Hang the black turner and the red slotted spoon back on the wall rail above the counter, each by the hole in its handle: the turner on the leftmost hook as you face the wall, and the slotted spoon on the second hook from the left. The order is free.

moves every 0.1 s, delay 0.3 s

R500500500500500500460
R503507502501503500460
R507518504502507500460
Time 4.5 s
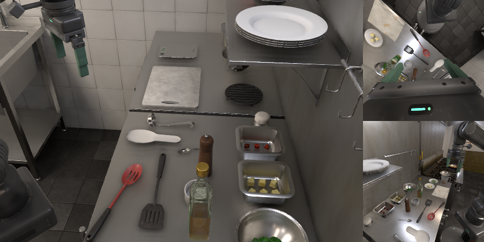C538 R435596429500600500435500576110e347562417

R513532506502515500500
R518543508503524500500
R520549510504530501460
R521551510505532501480
R521551510505533501500
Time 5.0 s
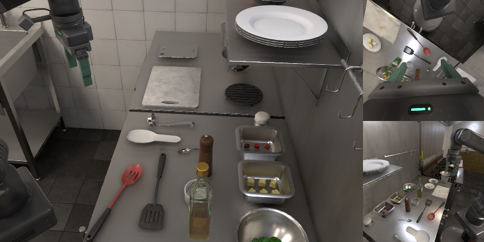C538 R439606431500600503448498586080e348562418

R521551510505533502500
R520551510504533503500
R521551510504533503500
R521551509504533503500
R521551509504533504500
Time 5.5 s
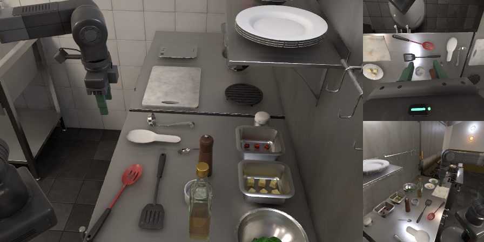C538 R450633437500599511506489599050e357561421

R520550510504533505500
R520550510504533505500
R520551509504533505500
R521551509504533505500
R521550509503532506500
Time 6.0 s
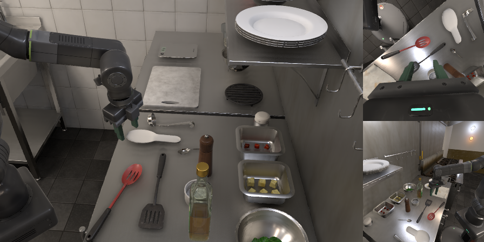C538 R462661442501598517563486576050e376563426

R520550509503532506500
R519549509503532506500
R518545508503531507500
R515537507503525506500
R511527505502517503500
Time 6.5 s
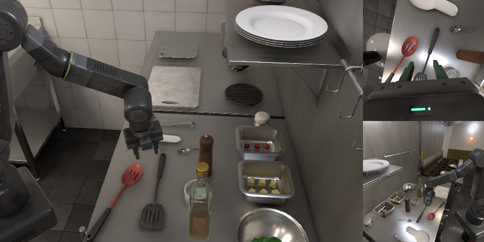C538 R473689447502597523596493525050e399570432

R505516503501509501500
hold
hold
hold
hold
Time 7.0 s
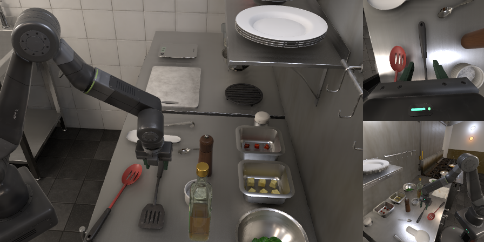C538 R480705450502597525600500491050e415579435

hold
hold
R498498500
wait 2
R498501500500500500494
R499508500
R500515500500500500488
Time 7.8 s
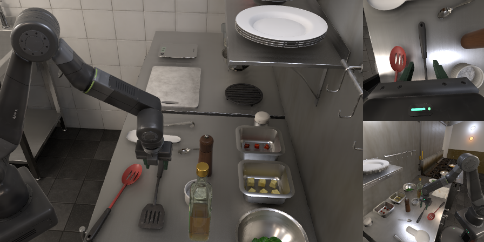C538 R479704450502597525600500492050e415578435

R500522500
R500525500
R500524502
R500520503
R499515503
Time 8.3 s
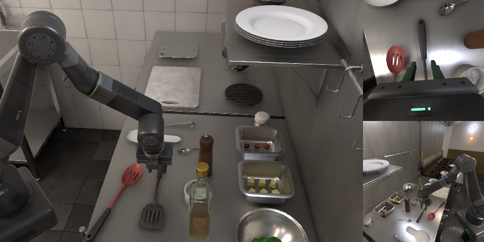C538 R480710450502597525600500492038e419581436

R499511502500500500497
hold
R499501501
hold
hold
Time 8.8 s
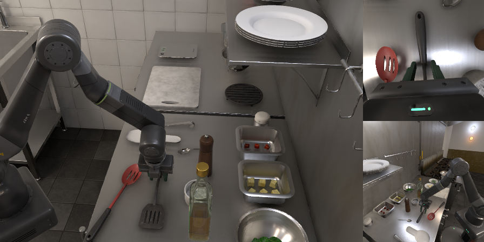C538 R480721451502597525600500492038e426587438

hold
hold
R499499500500500500465
hold
hold
hold
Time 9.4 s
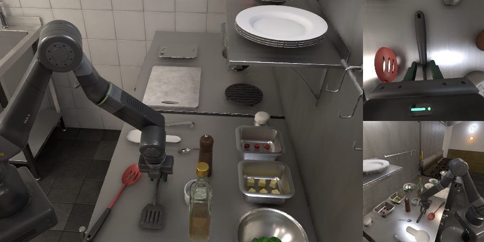C538 R480721451502597525600500492025e427587439

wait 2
R499488499501500499500
R499475499501502499500
R502460498501506498500
R506451497502510497500
R511446494503513496500
R514446493504516496500
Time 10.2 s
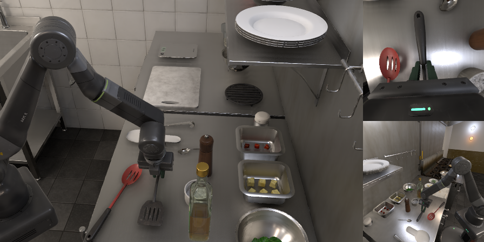C538 R480715451503596526599500489017e423584437

R516447492505518496500
R517447491505518495500
R517447491504518495500
R518447491504518495500
R520449488504517495500
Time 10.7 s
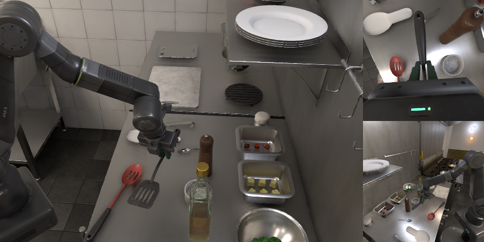C538 R488686447518594530592494462017e406573431

R524450485504517495500
R528453484504516496500
R530456482504515496500
R532459480504515496500
R534460479503514496500
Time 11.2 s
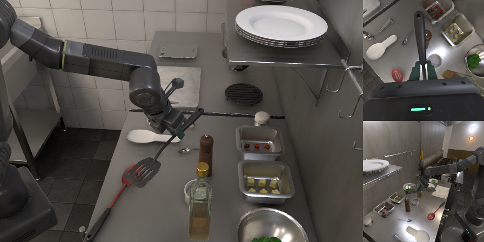C538 R500659441536589528574491434017e395568427

R535462478503513496500
R537464478503513496500
R538466477503513496500
R538467476503512496500
R539468475503511496500
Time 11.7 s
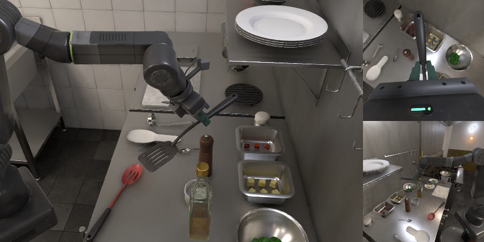C538 R518638430548585523554493416017e398569425

R539469475502511496500
R540471475502510497500
R540472475502510497500
R537475476502509497500
R532478479502508497500
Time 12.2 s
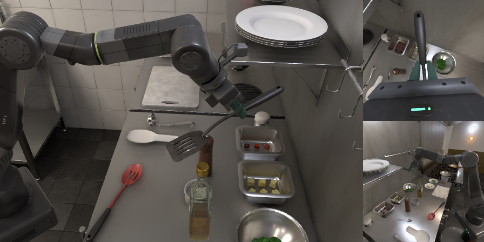C538 R540621417557581516534495406017e413576422

R522483485502506497500
R513489492
R505492496500501499500
R501496498500501499500
hold
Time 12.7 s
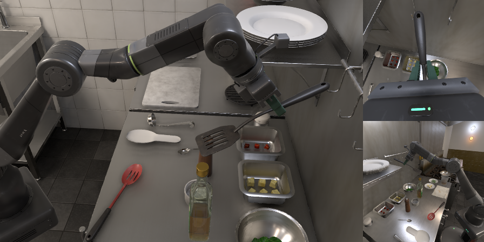C538 R558611406562578511521497402017e433591419

hold
hold
hold
hold
hold
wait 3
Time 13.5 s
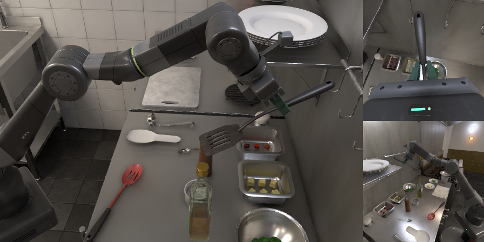C538 R559610405563577510520497402017e436594419

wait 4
R498499505
R499500510500500501500
R500501514
R501502514
R501501511
R501501507
R501502504
R500503502
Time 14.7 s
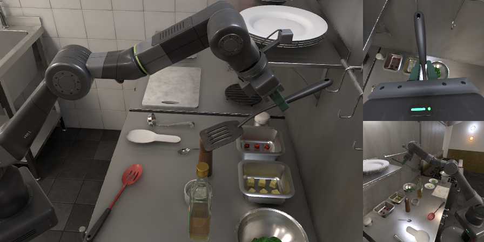C538 R560611410562578510520497402017e437595421

R499503501500500501500
R499502501
R499504501499500501500
R498505500499500501500
R498507500
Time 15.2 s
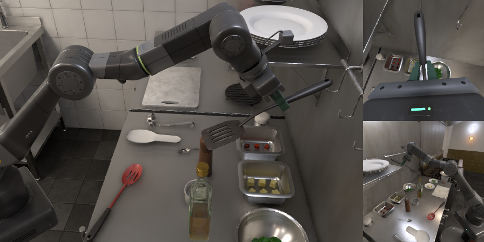C538 R561613412561578510520497402017e438596422

R499507500
R499504500
hold
hold
hold
